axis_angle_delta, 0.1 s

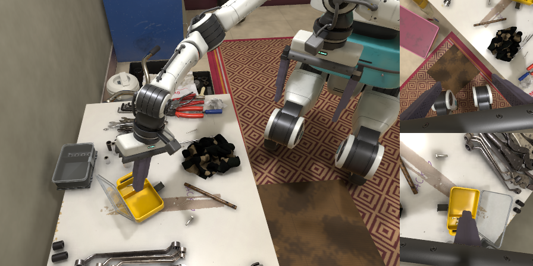R 667 -365 63, 28 -12 -95, 88 -37 31, 0. L 368 -60 250, 0 0 -100, 0 -100 0, 128. Camera 951 -1 707, -59 -36 -72, -52 86 -1

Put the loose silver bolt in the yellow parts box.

right position: -1.7 0.6 -2.3; rotation: 0.42 0.91 0.00 6.1; gripper: 0.0
left position: 0.0 0.0 0.0
